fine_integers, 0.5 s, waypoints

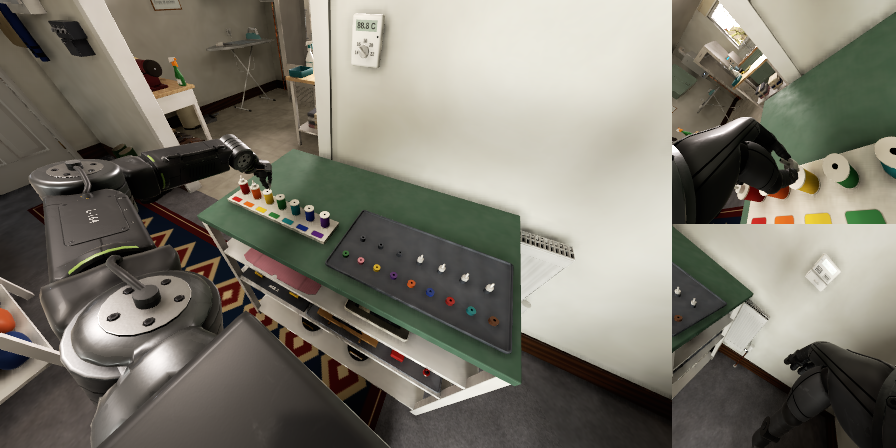R 375 -426 283, 0 0 -100, 100 0 0, 81, tips 13 -10 103, 18 89 104, 3 90 105, -11 90 102, -24 88 86. L 473 623 102, 4 2 -100, -86 -50 -4, 3, tips 13 -28 104, 14 -52 105, 6 -37 53, -8 -35 48, -18 -35 43. Base. Head 38 46. Camera 115 50 559, 55 43 -72, 61 -79 0
37537,-42629,28316,-22191,-22209,9,8060,1253,-1036,10329,1775,8899,10427,331,8962,10528,-1055,8990,10218,-2367,8784,8576,47280,62307,10230,-26945,15461,-386,341,1258,-2847,10407,1368,-5161,10489,551,-3736,5336,-835,-3490,4768,-1829,-3463,4332,0,0,0,6601,7996

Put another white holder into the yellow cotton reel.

37537,-42683,28297,-22188,-22213,5,8060,1252,-1034,10329,1776,8898,10428,330,8961,10528,-1056,8989,10218,-2368,8783,8577,47118,63586,9978,-26964,15323,-368,0,1424,-4087,10020,1504,-4122,10147,551,-3692,5363,-843,-3452,4825,-1773,-3392,4392,23,-22,-7,6575,7997
